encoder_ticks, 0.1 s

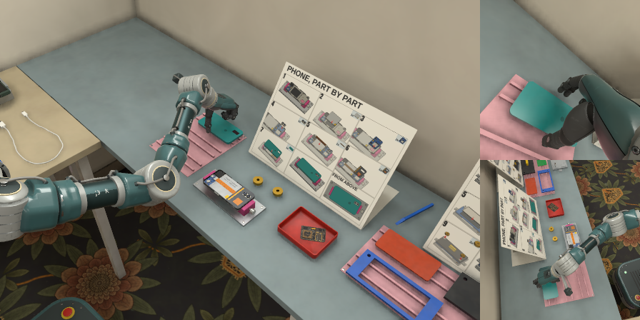R joints 64 14 -46 58 27 -72 35, 757 -91 860, 0 0 -100, 100 -9 0, 84, tips 15 -3 124, 24 96 125, 6 96 125, -10 40 66, -21 39 59. Torso joints 630. Base. Camera -52 -857 1798, 54 46 -71, 65 -76 0
2773,2208,1520,2710,2357,1224,2441,84,15,-3,124,24,96,125,6,96,125,-10,40,66,-21,39,59,630,0,0,2048

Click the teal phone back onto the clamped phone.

2770,2207,1520,2709,2355,1228,2441,84,15,-3,124,24,96,125,6,96,125,-10,40,66,-21,39,59,630,0,0,2048
